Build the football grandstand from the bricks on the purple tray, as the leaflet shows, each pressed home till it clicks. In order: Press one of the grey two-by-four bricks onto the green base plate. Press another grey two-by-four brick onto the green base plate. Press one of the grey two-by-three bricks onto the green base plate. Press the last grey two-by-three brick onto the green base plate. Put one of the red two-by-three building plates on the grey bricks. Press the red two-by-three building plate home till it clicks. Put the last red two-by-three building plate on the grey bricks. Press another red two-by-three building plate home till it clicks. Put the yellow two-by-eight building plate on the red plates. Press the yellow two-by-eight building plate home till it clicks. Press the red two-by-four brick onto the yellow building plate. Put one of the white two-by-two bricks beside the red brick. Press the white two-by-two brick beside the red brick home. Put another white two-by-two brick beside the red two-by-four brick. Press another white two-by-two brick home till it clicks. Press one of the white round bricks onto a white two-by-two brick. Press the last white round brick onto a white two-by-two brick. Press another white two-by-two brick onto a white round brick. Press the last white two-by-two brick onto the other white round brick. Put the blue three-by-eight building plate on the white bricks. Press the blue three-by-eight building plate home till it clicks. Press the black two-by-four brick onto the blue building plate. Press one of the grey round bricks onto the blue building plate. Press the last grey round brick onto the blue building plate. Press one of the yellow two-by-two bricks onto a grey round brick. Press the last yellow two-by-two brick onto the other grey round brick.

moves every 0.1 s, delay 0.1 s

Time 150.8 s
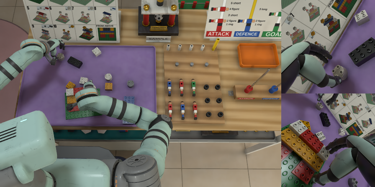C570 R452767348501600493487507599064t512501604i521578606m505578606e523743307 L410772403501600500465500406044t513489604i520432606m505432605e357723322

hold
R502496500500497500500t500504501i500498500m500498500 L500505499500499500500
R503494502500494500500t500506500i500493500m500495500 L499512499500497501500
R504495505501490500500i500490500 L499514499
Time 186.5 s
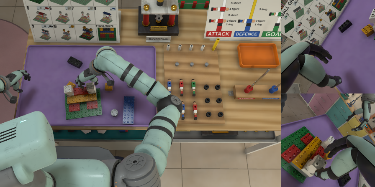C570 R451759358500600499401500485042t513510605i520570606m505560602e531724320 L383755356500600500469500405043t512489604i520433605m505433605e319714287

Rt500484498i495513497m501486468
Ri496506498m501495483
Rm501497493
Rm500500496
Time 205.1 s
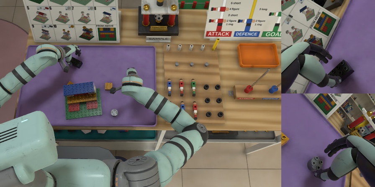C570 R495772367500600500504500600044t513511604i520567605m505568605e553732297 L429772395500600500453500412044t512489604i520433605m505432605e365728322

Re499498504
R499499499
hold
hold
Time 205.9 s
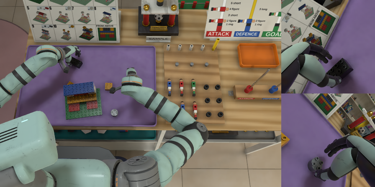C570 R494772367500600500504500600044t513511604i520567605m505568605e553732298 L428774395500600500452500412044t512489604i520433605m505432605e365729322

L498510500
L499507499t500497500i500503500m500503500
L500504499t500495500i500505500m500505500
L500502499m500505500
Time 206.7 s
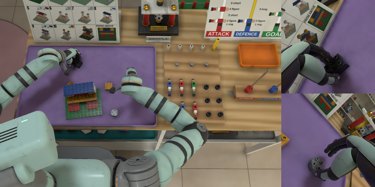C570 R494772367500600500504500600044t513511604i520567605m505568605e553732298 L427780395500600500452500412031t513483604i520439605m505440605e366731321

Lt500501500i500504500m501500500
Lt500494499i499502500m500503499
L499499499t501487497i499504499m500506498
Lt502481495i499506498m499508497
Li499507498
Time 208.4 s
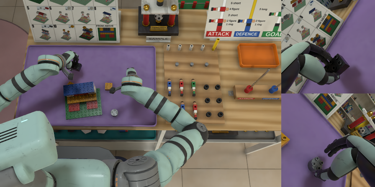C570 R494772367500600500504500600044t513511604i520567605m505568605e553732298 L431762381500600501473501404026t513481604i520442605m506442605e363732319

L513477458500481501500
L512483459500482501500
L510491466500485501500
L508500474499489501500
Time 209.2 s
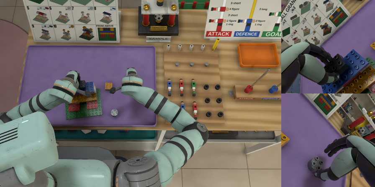C570 R494772367499600500504500600044t513511604i520567605m505568605e553732298 L439755356500600501512501401026t513481604i520442605m506442605e378745311

hold
hold
hold
L500499500500499500500
L499500501500498500500
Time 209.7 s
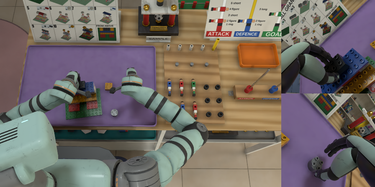C570 R494772367500600500504500600044t513511604i520567605m505568605e553732298 L439756356500600501512501401026t513481604i520442605m506442605e378745311

L499501500
L499501499
L499501499
L499502499
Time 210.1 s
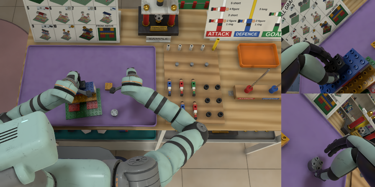C570 R494772367500600500504500600044t513511604i520567605m505568605e553732298 L439756356500600501514501401026t513481604i520442605m506442605e378745311

hold
hold
L499503499t502479494i499510498m499511497
L499505499t504467487i498516496m498517494
L499506499t505464484i498518494m499519492
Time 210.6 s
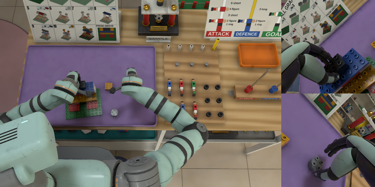C570 R494772367500600500504500600044t513511604i520567605m505568605e553732298 L439757356500600501514501401026t513481604i520442605m506442605e378745311

L499508499t505463483i498518494m499519492
L499509499i498519494
L499510499
Le495498502
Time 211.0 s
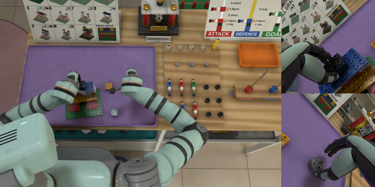C570 R494772367500600500504500600044t513511604i520567605m505568605e553732298 L439758356500600501514501401025t513480604i520442605m505442605e378745311

L500507499
hold
hold
L500502499
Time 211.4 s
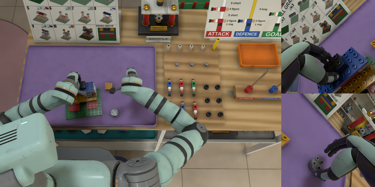C570 R494772367500600500504500600044t513511604i520567605m505568605e553732298 L439758356500600502514502401025t512480604i521442605m504442605e377744312

L500498499500500500500t503471489i498514496m500514495
L500498499t501490498i499505499m500505499
L500498498t500501500i500499500m500499500
Lt500501500i500499500
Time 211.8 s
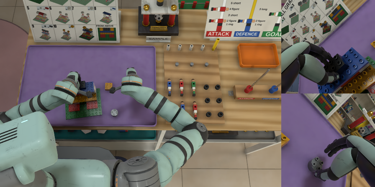C570 R494772367500600500504500600044t513511604i520567605m505568605e553732298 L439758357500600502514502401026t512481604i520442605m505442605e377745311

L500498498t500501500i500498500m500498500
Lt500501500i500498500m500498500
L499497499t501506500i500495500m500495500
L499496499i500494500m500494500
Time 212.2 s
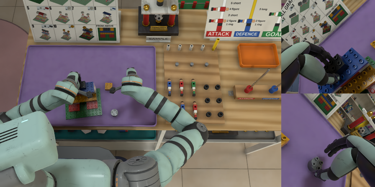C570 R494772367500600500504500600044t513511604i520567605m505568605e553732298 L439757356500600502514502401031t512483604i520440605m505440605e378745311

L499494499t501504500i500496500m500496500
L499489499t500501500i500499500m501499500
L500485499t500499500
L500490499
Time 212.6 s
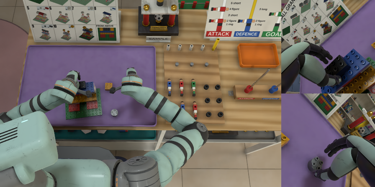C570 R494772367500600500504500600044t513511604i520567605m505568605e553732298 L439755356500600502514502401041t513488604i520434605m505434605e379745311

L499496499
hold
hold
R499505499 L496495499500501500500t500503500i500497500m500497500
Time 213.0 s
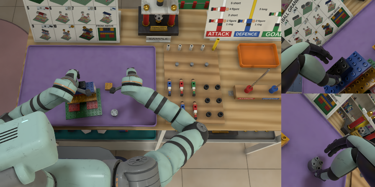C570 R494772367500600500504500600044t513511604i520567605m505568605e553732298 L439753356500600502514502401039t513487604i520435605m506435605e381745311

R498512499500499499500 L490491499500502500500t500508500i500492500m500492500
R498513499 L477492499500505500500t500514500i500487500m500487500e474494501
R498512499t500503500i500497500m500497500 L464495498500508500500t500514500i500487500m500487500e454490500
R498508499t500505500i500495500m500495500 L454498498500510500500m500491500
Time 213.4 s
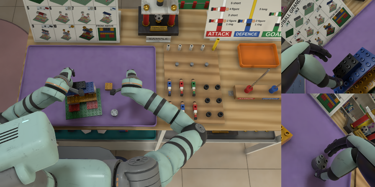C570 R494778367500600500503500600044t513511604i520567605m505567605e552733297 L432750356500600502508502400058t513496605i521425606m506425606e376745311

R499503499t500505500m500495500 L451501499500511500500
Rt500505500i500495500m500495500 L451503499499512500500
R500499499t500504500i500495500m500495500 L451504499499512501500
Rt500504500i500495500m500495500 L452504499500511501500
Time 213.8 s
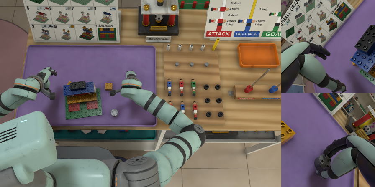C570 R494779367500600500503500600032t513517604i520562605m505561605e551734296 L410751356500600501490501400072t513503605i520419606m506419605e350739304

Rt500504500i500495500m500495500 L453505499500510500500
Rt500499500i500495500m500499500 L455506499499510500500
Rt500504499i500499499m500498499 L461505499500509500500
Rt501511498i500497499m500495498 L472503499500507500500
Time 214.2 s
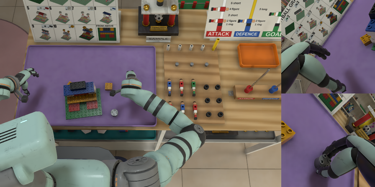C570 R494779367500600500503500600028t513517605i520557606m505558606e551734296 L390754356500600500474500403072t513503605i520419606m506419605e331733290

Rt501517496i499495499m500493498 L483502500500504500500
R501499499t501513497i499495499m500495498 L493500500
Rt501513497i499494499m499493498 L499499499
Ri499493498
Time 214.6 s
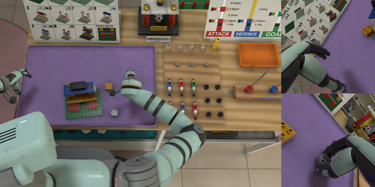C570 R494780367500600500503500600026t513520604i520558605m506558605e551734296 L383755356500600501469501405072t513503605i520419606m506419605e325729283

hold
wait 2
L501499499
hold
L501499499
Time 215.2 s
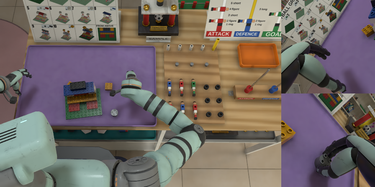C570 R494780367500600500503500600025t513520604i520557605m505558605e551734296 L384755356500600501469501405072t513503605i520419606m506419605e325729283

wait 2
R500493499
R498486499
R490478497500499500500
R480472494500498500500
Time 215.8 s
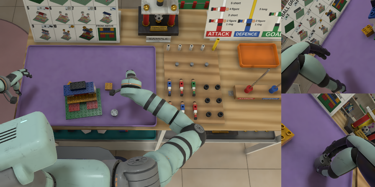C570 R493778367500600500503500600025t513520604i520557605m505558605e551734297 L384755356500600501469501405072t513503605i520419606m506419605e325730283

R471470492500496500500
R464469491500495500500t500514497
R461470491500495500500t500515496i499493498m501492497e477496525
R459471490499495500500
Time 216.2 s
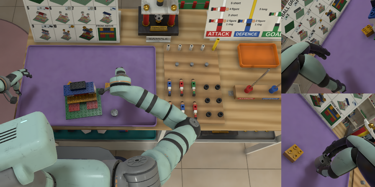C570 R481764364500600500498500600025t513520604i520557605m505558605e546733304 L384755356500600501469501405072t513503605i520419606m506419605e325730283

R459473490499495500500t501517496i499492498
R459475490500494500500t501518495m499491497
R461481490500495500500m499491497
R467487491500496500500
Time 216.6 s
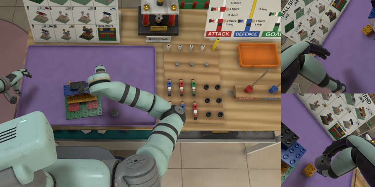C570 R465754361501600500491500600025t513520604i520557605m506558605e533731314 L384756356500600501469501405072t513503605i520419606m506419605e325730283

R479499494500497500500
R490509497
R497511498500499501500
R501509498
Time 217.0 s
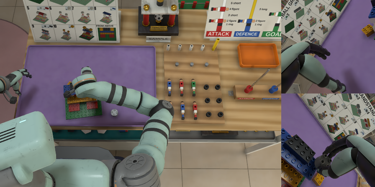C570 R452752358501600500485500599025t512520604i520557605m505558605e524732318 L383756356500600501469501405072t513503605i520419606m506419605e325730283

R501505499
hold
hold
R501498499
